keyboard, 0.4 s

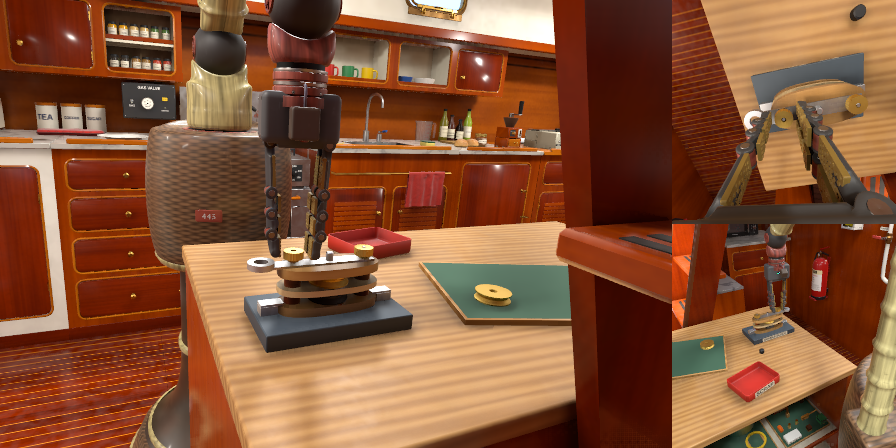R -44 167 557, -1 100 0, 97 1 25, 34. Base. Camera 285, 1 25 97, 100 -6 0

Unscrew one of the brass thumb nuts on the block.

> s1 e51
